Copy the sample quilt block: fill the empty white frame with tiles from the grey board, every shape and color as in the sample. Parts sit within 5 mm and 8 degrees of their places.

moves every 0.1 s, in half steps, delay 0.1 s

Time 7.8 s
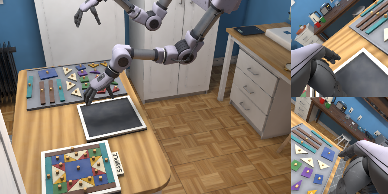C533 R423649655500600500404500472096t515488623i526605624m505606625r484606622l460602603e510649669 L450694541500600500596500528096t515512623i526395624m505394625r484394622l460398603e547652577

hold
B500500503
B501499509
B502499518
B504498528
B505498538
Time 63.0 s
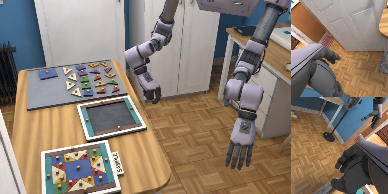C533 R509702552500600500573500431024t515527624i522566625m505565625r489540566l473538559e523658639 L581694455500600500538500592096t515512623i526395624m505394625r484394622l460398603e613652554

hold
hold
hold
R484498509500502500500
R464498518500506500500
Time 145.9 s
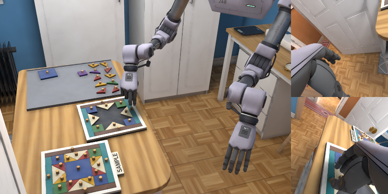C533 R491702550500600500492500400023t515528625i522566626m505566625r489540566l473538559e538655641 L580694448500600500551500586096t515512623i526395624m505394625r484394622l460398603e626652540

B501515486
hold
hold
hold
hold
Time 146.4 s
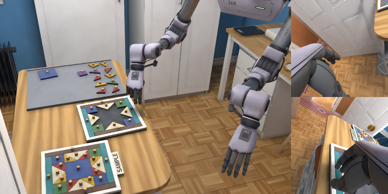C533 R493702551500600500489500401023t515528625i522566626m505566625r489540566l473538559e542655640 L578694446500600500554500584096t515512623i526395624m505394625r484394622l460398603e628652538

hold
R491498513500496500500
R482496528500492500500
R468492545500488500500
R460492558500484500500
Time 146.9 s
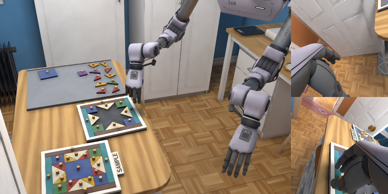C533 R492701554500600500491500400023t515528625i522566626m505566625r489540566l473538559e539653644 L579694446500600500554500584096t515512623i526395624m505394625r484394622l460398603e628652538

R451494571500482500500
R447496577499480498500
R444500580499478498500
R445504578500478500500
R444512580500478500500
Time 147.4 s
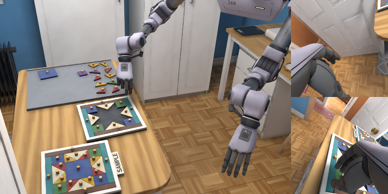C533 R478700573500600500510500400023t515528625i522566626m505566625r489540566l473538559e516629662 L579694446500600500554500584096t515512623i526395624m505394625r484394622l460398603e628652538

R446518579500478500500
R451520572499482498500
R455520566499482498500
R466516551500486500500
R474512536500490500500
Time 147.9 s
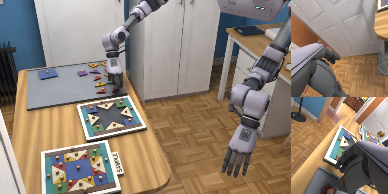C533 R465705591500600500527500404023t515528625i522566626m505566625r489540566l473538559e508620663 L579694446500600500554500584096t515512623i526395624m505394625r484394622l460398603e628652538

R488508521502494499500
hold
hold
hold
R502516499t500504500i500495500m500497500
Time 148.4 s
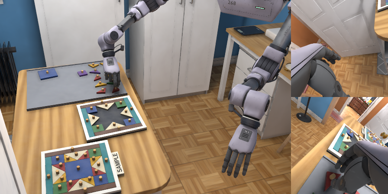C533 R463706595500600500530500405023t515528625i522566626m505566625r489540566l473538559e508620662 L579694446500600500554500584096t515512623i526395624m505394625r484394622l460398603e628652538

R502530499t500506500i499494500m500495500
R502530499i499493500
R499518498t500505500i499493500m500495500
Rt500505500i499493499m500495500
R500502500t500505500i499493499m500495500
